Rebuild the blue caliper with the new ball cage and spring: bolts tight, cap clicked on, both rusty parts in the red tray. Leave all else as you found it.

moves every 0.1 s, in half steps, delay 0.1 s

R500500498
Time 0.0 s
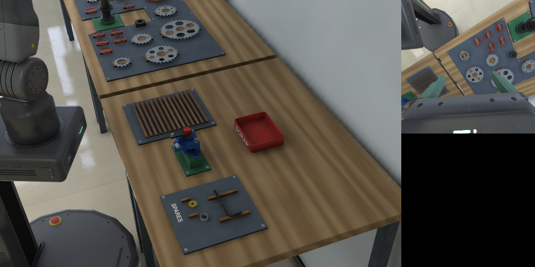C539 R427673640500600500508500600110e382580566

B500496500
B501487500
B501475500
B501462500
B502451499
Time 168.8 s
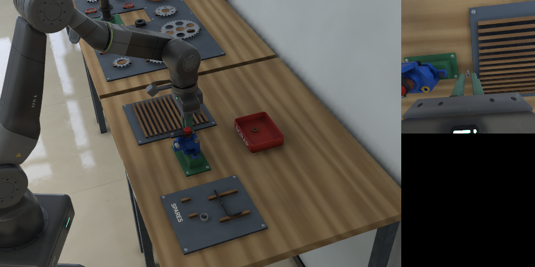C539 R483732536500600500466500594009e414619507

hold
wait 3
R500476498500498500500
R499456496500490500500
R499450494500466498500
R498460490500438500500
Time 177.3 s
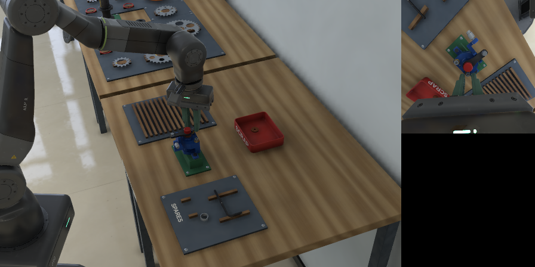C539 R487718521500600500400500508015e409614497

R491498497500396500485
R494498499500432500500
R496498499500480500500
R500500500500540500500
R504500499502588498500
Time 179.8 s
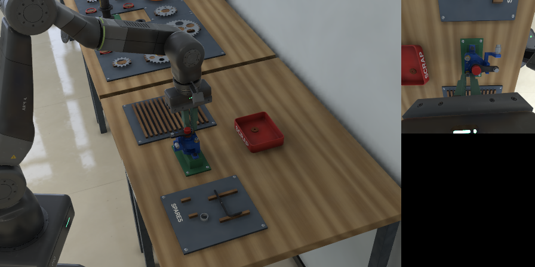C539 R486718520500600500405500470009e409614497

R504498499500610500500
R506498499502612498500
R506498497500614498500
R505498495500614500500
R503498493500614500500
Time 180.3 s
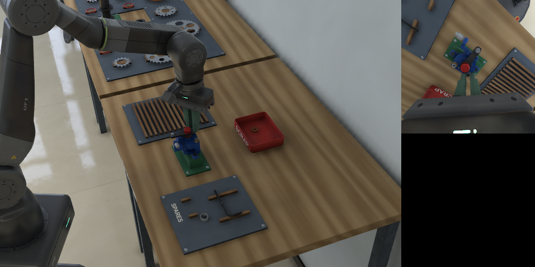C539 R488718520500600500426500567009e410614497

R503498493502606500500
R501498496502566500500
R500498498500524500500
hold
hold
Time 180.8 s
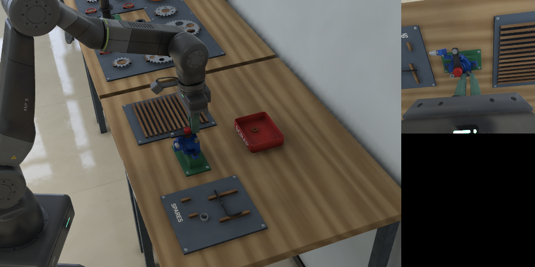C539 R488718519500600500467500595009e410615496

R498498500500498498510
R498498500500488498506
R498498502500452500500
R494498503500412500500
R492500503500392500500
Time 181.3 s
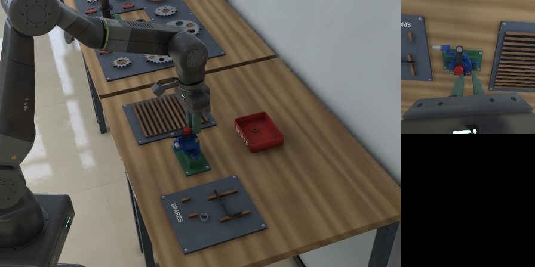C539 R488718520500600500446500584019e410615497

R492498503500390500500
R492498501500390500500
R492498499500390500500
R490498500500388500500
R491498497500396500485
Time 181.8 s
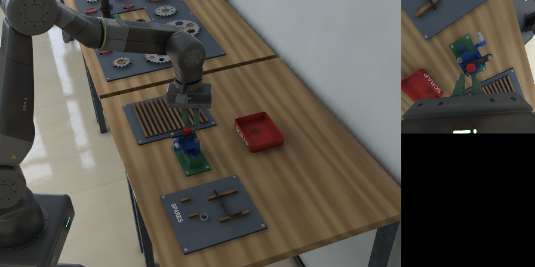C539 R486718521500600500400500498015e409614497

R493500497500432500500
R498500498500480500500
R502500500500540500500
R504500499500588500500
R506500499500610500500
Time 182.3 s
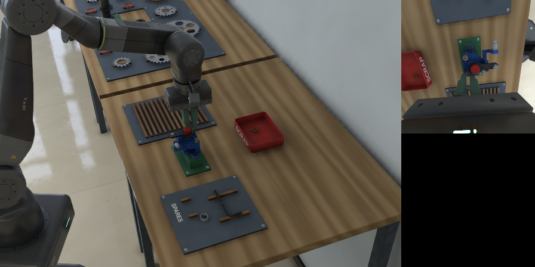C539 R486718521500600500401500489008e409614497

R506500497500614500500
R505500495500614500500
R503500493500612500500
R503500493500612500500
R501500492500606500510
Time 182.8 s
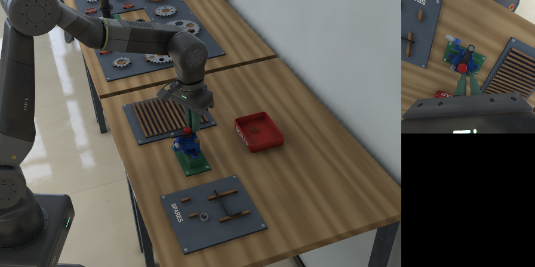C539 R488718520500600500441500581008e410615497

R499500494500566500506
R497500496500514500500
R496498501500456500500
R497498505500412500500
R495498505500392498500
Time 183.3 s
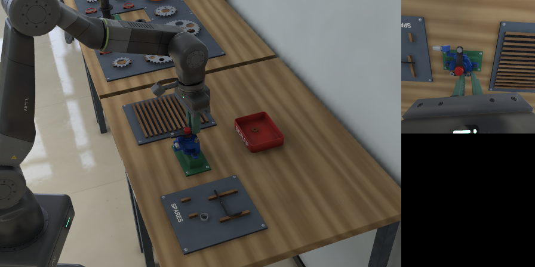C539 R488718520500600500446500584014e410615497

R492498503500388498500
R490498502500388500500
R492498501500390500500
R492498499500390500500
R491498497500396500486
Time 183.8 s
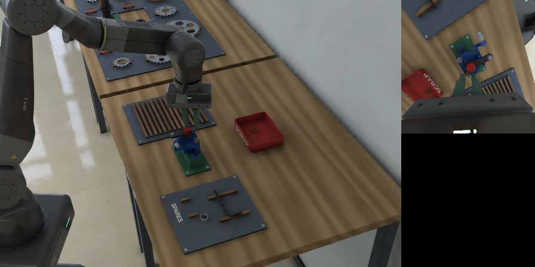C539 R486718521500600500401500487014e409614497

R493500497500432500500
R498498498500480500500
R500498500500540500500
R504498499500588500500
R506498499500610500500
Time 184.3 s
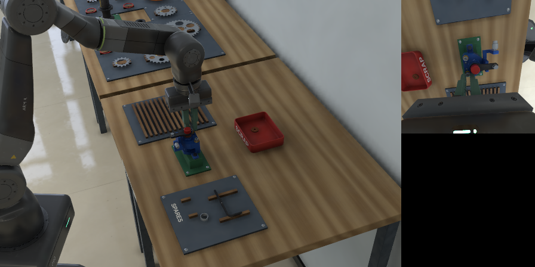C539 R486718521500600500402500479009e409614497

R506498497500614500500
R505498495500614500500
R503498495500612500500
R503498493500612500500
R501498494500606500510
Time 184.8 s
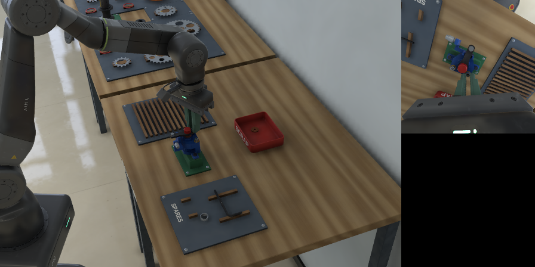C539 R488718520500600500441500581009e410615497

R499498494500566500506
R498498498500514500500
R496498501500456500500
R494498503500412500500
R493498505500392500500
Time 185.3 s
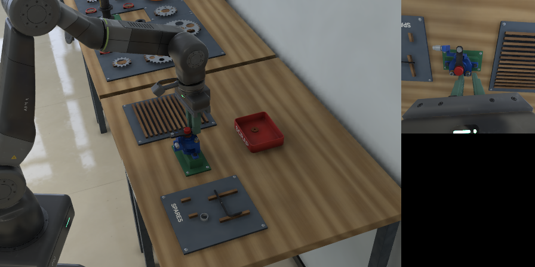C539 R488718520500600500446500584015e410615497

R492498503500388500500
R492498501500388500500
R492498499500390500500
R492498499500390500500
R491498497500396500485
